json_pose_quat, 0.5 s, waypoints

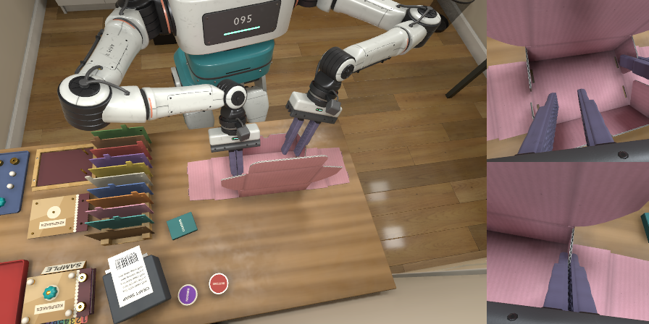R 459 -112 36, 54 -9 -84, -17 -98 0, 2. L 439 56 90, 30 -37 -88, -28 -92 29, 30. Base. Camera 709 -229 791, -36 19 -91, 34 94 6
{"right": {"position": [0.459, -0.112, 0.036], "rotation": [0.023, 0.955, -0.084, 0.283], "gripper": 0.002}, "left": {"position": [0.439, 0.056, 0.090], "rotation": [0.171, 0.962, -0.115, 0.178], "gripper": 0.030}, "base": [0.000, 0.000, 0.000]}

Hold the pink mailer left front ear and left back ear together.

{"right": {"position": [0.459, -0.114, 0.029], "rotation": [0.023, 0.958, -0.085, 0.273], "gripper": 0.001}, "left": {"position": [0.425, 0.106, 0.077], "rotation": [0.029, 0.965, -0.107, 0.238]}}
